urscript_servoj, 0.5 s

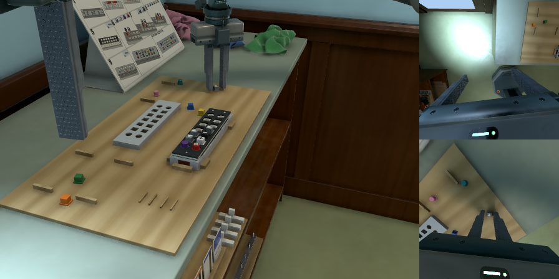R joints 80 75 -85 97 -93 85 -101, 539 -547 27, 0 0 -100, -84 -54 0, 27. L joints 112 48 -87 108 -70 103 -117, 540 259 284, 0 0 -100, 0 -100 0, 128. Torso joints 605. Base. Camera 358 489 459, 16 -85 -50, -98 -19 1
servoj([1.3903, 1.3024, -1.4821, 1.6941, -1.6311, 1.4897, -1.7548]) # right
rq_move(201) # right
servoj([1.9522, 0.8342, -1.5269, 1.8815, -1.2220, 1.7976, -2.0484]) # left
rq_move(0) # left
set_torso([0.605])
set_base([0.000, 0.000, 0.0000])

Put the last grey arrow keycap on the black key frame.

servoj([1.3899, 1.3009, -1.4811, 1.6924, -1.6300, 1.4909, -1.7552]) # right
rq_move(241) # right
